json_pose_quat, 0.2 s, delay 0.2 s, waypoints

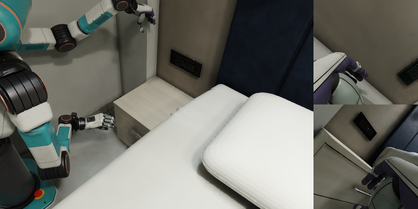R 500 -40 75, 56 -32 -77, 67 -38 64, 40, tips 15 20 122, 21 75 123, 4 75 123, -13 76 120, -28 77 107. L 820 1 512, 26 0 -97, -97 0 -26, 59, tips 15 -10 122, 21 -85 123, 4 -85 123, -13 -86 120, -27 -87 105. Camera 28 -778 1035, 55 48 -69, 69 -73 4
{"right": {"position": [0.500, -0.040, 0.075], "rotation": [0.293, 0.814, 0.471, 0.171], "gripper": 0.040, "thumb": [0.015, 0.020, 0.122], "index": [0.021, 0.075, 0.123], "middle": [0.004, 0.075, 0.123], "ring": [-0.013, 0.076, 0.120], "little": [-0.028, 0.077, 0.107]}, "left": {"position": [0.820, 0.001, 0.512], "rotation": [0.092, -0.702, 0.700, -0.091], "gripper": 0.059, "thumb": [0.015, -0.010, 0.122], "index": [0.021, -0.085, 0.123], "middle": [0.004, -0.085, 0.123], "ring": [-0.013, -0.086, 0.120], "little": [-0.027, -0.087, 0.105]}}

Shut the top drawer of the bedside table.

{"done": true}
